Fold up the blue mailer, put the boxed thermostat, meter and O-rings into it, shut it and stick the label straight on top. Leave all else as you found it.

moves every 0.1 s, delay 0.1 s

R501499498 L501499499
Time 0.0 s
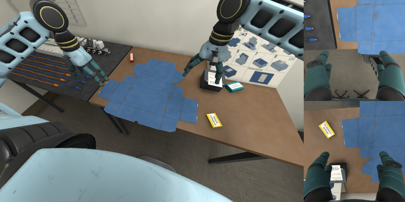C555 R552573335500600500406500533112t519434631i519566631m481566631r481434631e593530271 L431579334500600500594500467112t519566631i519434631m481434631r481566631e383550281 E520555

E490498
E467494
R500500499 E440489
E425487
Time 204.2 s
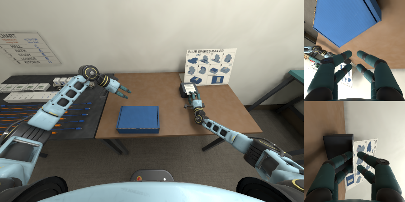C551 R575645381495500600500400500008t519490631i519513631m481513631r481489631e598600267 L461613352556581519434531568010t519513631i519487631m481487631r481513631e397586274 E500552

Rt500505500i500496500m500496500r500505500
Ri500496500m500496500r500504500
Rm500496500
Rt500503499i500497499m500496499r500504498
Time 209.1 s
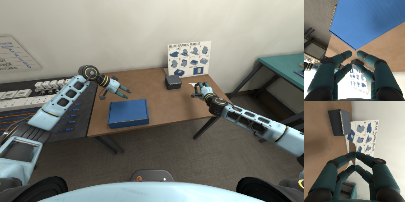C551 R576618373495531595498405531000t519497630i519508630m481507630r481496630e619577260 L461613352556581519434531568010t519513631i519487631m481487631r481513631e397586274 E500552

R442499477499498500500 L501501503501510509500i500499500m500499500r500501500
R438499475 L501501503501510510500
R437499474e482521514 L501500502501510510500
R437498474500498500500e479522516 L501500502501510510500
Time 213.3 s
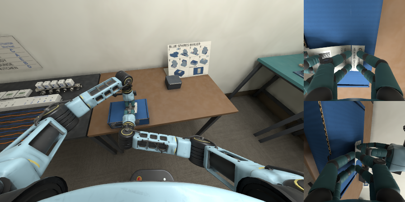C551 R466636332487550586493413549000t519496630i519507630m481507630r481496630e549609273 L464639352500600500485500599010t519513630i519487631m481486631r481513630e417583291 E500552

R502488492499500500500t500497500i500503500m500503500r500497500 Lt500505503r500505503
R503488487498500500500t500496500i500505500m500505500r500496500 Li500497501m500498501
R502490483t500483499i500517501m500517501r500484499 Lt500507503r500507503
R502491482497500500500t500470497i500528501m500528501r500470497
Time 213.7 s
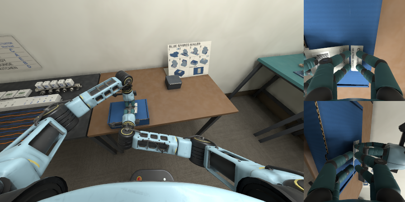C551 R467634330488551585493414550004t519490632i519510630m481510630r481490632e550609273 L464639351500600500485500599011t519511630i519484631m481485631r481511630e417583291 E500552

R501492481t500468496i500529500m500529500r500463494 Lt499509503r500509503
R501492481497499499500t500470494i500519500m500519500r500468493 Li500502501
R501493481t500479495r500477494 Lt500509503i500502500m500502500r500509503
R502494482498500500500m500504500r500486496 Lt500510503i500502500r500510503
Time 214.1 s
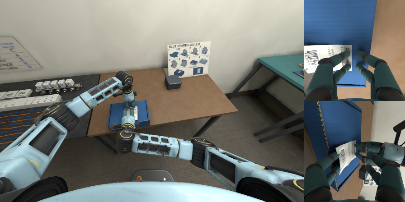C551 R467631326487553584492415552068t519455629i519538631m481538631r481455629e550610273 L464639351500600499485501599012t518511630i519483631m481484631r481511630e417583292 E500552

R502496488t500498501r500497500 Li500502500
Rt500506504i500498500m500498500r500507504 Lt500511503i500502500r500511503
Rt500517504i500489499m500489499r500522505 Li500502500m500501500
Rt500522502i500479497m500479497r500531502 Lt500511503i500502500r500511503
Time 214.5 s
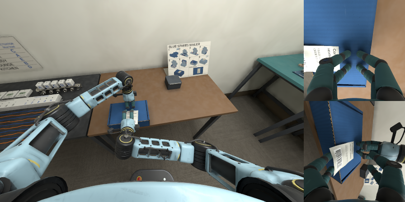C551 R468629321487554583492416553079t519446628i519541631m481541631r481445627e550611271 L464639352500600500485500599012t518513630i519484631m481485631r481512630e417583292 E500552

Rt500522500i500476495m500476495r500532498 Li500502500
Rt500509500i500490498m500490498r500515499 Lr500511504
Rt500511499i500491499m500491499r500510499 Lt500511504r500512504
R499502503t500507500i500497501m500497501r500502501
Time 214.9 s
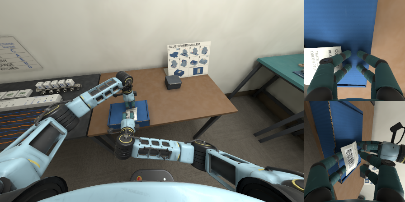C551 R468629321487554583492416553036t519469630i519521628m481521628r481475629e550611271 L464639352500600500485500599012t518513630i519485631m481486631r481513630e417583292 E500552

R499503505t500505500i500499501m500499501 Lt500512504
R499503506i500501502
Rt500501501m500501502 Li500502499r500513504
R500502504t500500501i500501501m500502501r500499501 Lt500513503
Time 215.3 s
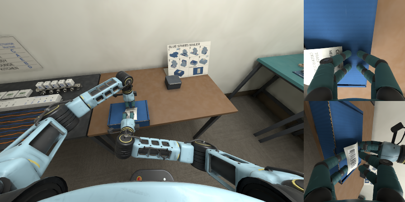C551 R468630321487554583492416553026t519476630i519518629m481518629r481479630e550611272 L464639352500600500485500599012t518513631i519485632m481486631r481513631e417583293 E500552

Rm500501501 Li500502499
Li500499500r500514504
Lt500513504
Rt500503500i500497500m500497500r500503500
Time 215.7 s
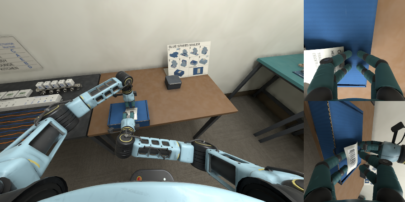C551 R468630322487554583492416553026t519476631i519518630m481519630r481478630e550611272 L464639352500600500485500599011t518514630i519487631m481486631r481513631e417583292 E500552

Rt500508498i500490497m500489497r500511497 Lt500514504m500499500r500515504
Rt500513496i500482493m500481493r500519493
Rt500513495i500481491m500480491r500520492
Rt500511496i500484493m500484493r500516493
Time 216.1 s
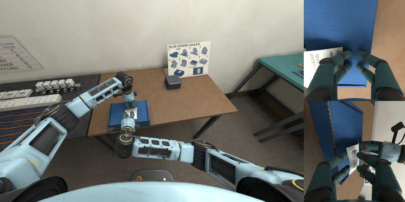C551 R468630322487554583492416553015t519482630i519513629m481513629r481484629e550611272 L464639352500600500485500599012t518514631i519486631m481486631r481513631e417583292 E500552

Rt500508498m500488495r500512495 Lt501514504r500516504
Ri500492498
Ri500492497m500488494r500512495 Lt501515504
Ri500491496
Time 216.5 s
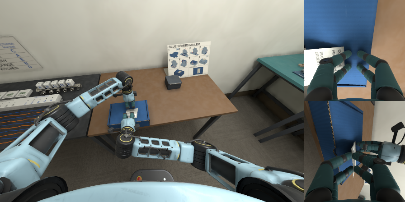C551 R468630322487554583492416553000t519490628i519502625m481504627r481493627e550611272 L464639352500600500485500599012t519514631i519486631m481485631r481513631e417583292 E500552

Ri500491495 Lr500517504
hold
Rm500487493
hold
Lt501515504r500517505
hold
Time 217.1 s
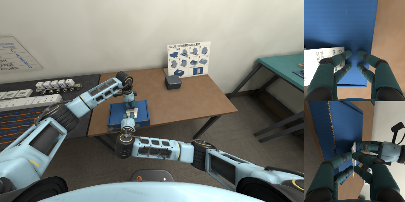C551 R468630322487554583492416553000t519490628i519502626m481505627r481493627e550611272 L464639352500600500485500599013t519514631i519486631m481485631r481514631e417583293 E500552

Ri500490494
R500500502501500500500
R500497498505500500500 L498512502r500517504
R501495495509500501500e505500501 L498510501
R502493493511500501500 L498509500
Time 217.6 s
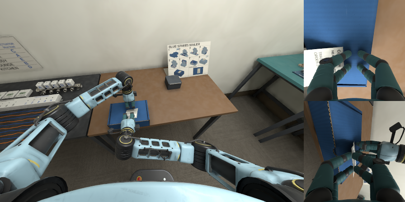C551 R468629321487551585492414550000t519490628i519502626m481505627r481493627e550611272 L464639351500600500485500599013t519515631i519486631m481485631r481515631e416583292 E500552

R502492493511500502500 L498508501t500514504
R501492494509500501500m500488493 L497508505
R500492496508500501500 L497508510t500511503
R500493499506500501500 L496509513r500512503
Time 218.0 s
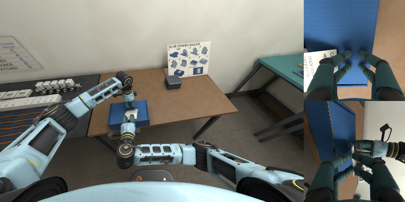C551 R469625317486539591494408539000t519490628i519502626m481505627r481493627e552612271 L464639351500600500485500599016t519518633i519486631m481485631r481518633e416583292 E500552

R500493500506500501500 L496509513t500509502r500511502
R501493499505500501500 L497508512t500506501r500508501
R501493498505500500500 L498508511t500505501r500507501
Lt500505501r500506501
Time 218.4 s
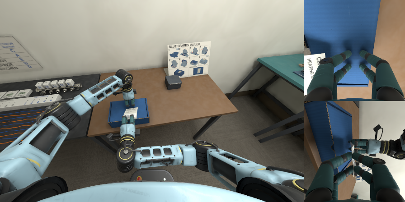C551 R469623316486533593495406533000t519490628i519502626m481505627r481493627e553612271 L463639354500600500485500599018t519519633i519486631m481485631r481520633e418582293 E500552

R500499501502500500500 Lt500504501r500505501
Lr500504502
Rt500506498 Lt500504501r500504502
R500500501 L499507501r500504502
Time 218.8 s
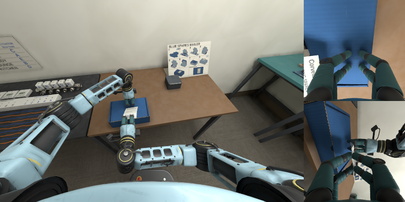C551 R469622316486531594495405530000t519490628i519502626m481505627r481493627e553612271 L463639356500600500485500599015t519517632i519486631m481485631r481518632e420581294 E500552

Lr500504502
R500500500i500489493 Lt500504501r500503502
R500500499
R500499498 Lt500504501r500503501
Rm500488494r500511495 Lt500503501
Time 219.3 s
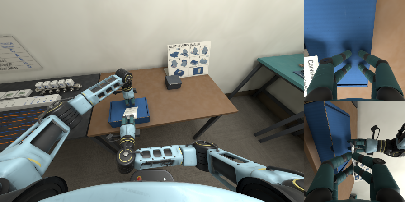C551 R469621316486531594495405530000t519490628i519501625m481505627r481493627e553612271 L463639356501600500485500599014t519516631i519486631m481485631r481516632e420581293 E500552

Lr500503501
hold
Lr500502501
Lt500503501
R501500501499499501500 L499500499
R502499504498498504500 L500486500499499500500
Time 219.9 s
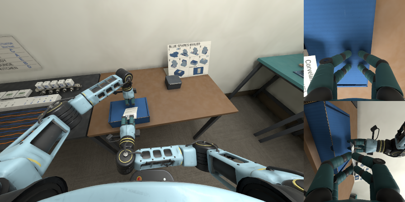C551 R469621315486531594495405530000t519490628i519501625m481504627r481493627e553612270 L463639356500600500485500599014t519516631i519486631m481485631r481516631e420581293 E500552

R503498507498497507500 L500472501500498500500t500502501r500501501
R504497507498496508500 L501460502501497500500t500498500r500499500
R503498511498496507500 L501462501t500497499r500498499
R500501522e507494510 L501471502r500498499
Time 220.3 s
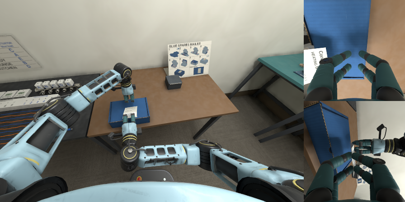C551 R470621317480532592501406533000t519490628i519501625m481504627r481493627e557611270 L463630356500600500483500598015t519517632i519486631m481485631r481517632e419578293 E500552

R496504533499499502500e500491513 L501481505r500498499
R494506539499500500500e495491514 L500487506t500499500
R494509538498500500500e494492512 L499488506
R495512534e494493510 L499488505
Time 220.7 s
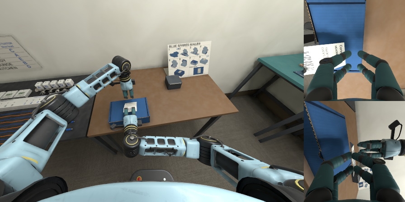C551 R468622327478533592503406534000t519490628i519501625m481504627r481493627e557609274 L463624358500600500482500598013t519515631i519486631m481485631r481515631e419575295 E500552

R497515525
R499516513 L501502497
R501517502 L502511492
R501516496498499500500 L502517489
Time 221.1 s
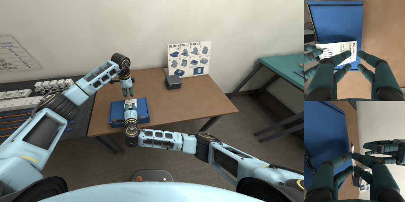C551 R467627337478534591503407536000t519490628i519501625m481504627r481493627e555607276 L463622359500600500482500598013t519514631i519486631m481485631r481515631e420573295 E500552

R501514494496499499500 L503518488499499500500
R502513494494500499500i500488492 L502519488
R502512494492500499500 L503518489
R502511495489500498500 L502519489
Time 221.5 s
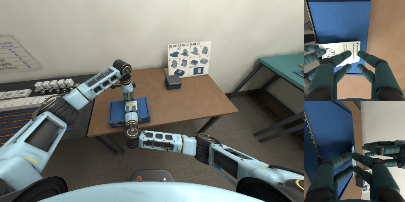C551 R467633335478539590502408540000t519490628i519501625m481504627r481493627e555608275 L463628355500600499481501598013t519514631i519486631m481485631r481515631e419577294 E500552

R501509496488500498500 L502518490
L502519493
R500502498 L501518497
L501518498
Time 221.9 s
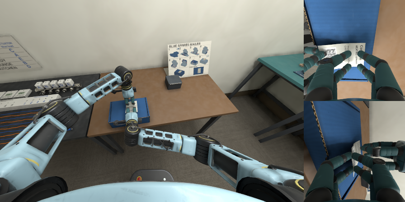C551 R467636334479549584500414550000t519490628i519501625m481504627r481493627e554609274 L464635353500600499481501598013t519514631i519486631m481485631r481515631e418580292 E500552

L501516498
L501514499
L500512499
Lm500499501
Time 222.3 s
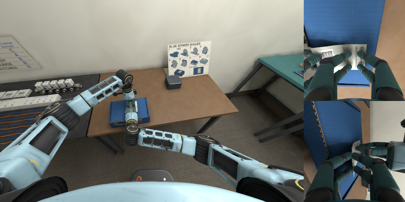C551 R467636334479550584500414551000t519490628i519501625m481504627r481492628e554609274 L464639353501600499481501598011t519514631i519486630m481486630r481514631e418582292 E500552

L500510498499500500500
Lt500502501r500501501
Li500498501m500497501
Lt500503501r500502501
Rt499500500i500508503m500505501r500501500 Li500498502m500497502
